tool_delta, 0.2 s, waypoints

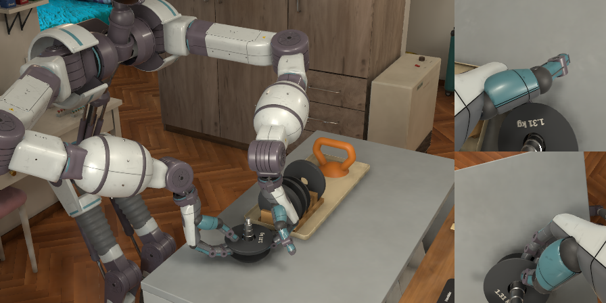R -25 953 1375, 85 50 16, -49 87 -9, 13, tips 23 44 153, 35 78 155, 9 76 156. L 71 969 1389, -50 86 -10, -85 -51 -17, 0, tips 123 -79 91, 28 -64 151, 6 -63 148. Base. Camera 1004, -1 45 89, 100 3 0

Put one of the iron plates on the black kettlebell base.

R501500503500501500487t501531488i496482494m499482492 L500500498501500500501t500500500i502511494m500500499 B500500500
